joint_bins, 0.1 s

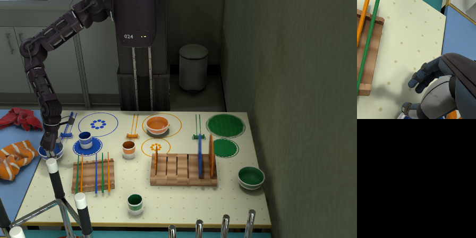R joints 43 59 -80 87 47 -51 66, 430 -317 85, -32 11 -94, 87 -35 -34, 22, tips 13 22 104, 20 56 105, 5 57 105, -8 34 52, -18 33 48. Torso joints 811. Base. Camera 1623 184 1177, -79 0 -61, -1 100 1

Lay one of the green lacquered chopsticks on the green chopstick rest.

131 116 127 126 118 108 161 69 128 128 128 128 128 128 128 128 128 128 128 128 128 128 128 128 128 128 128
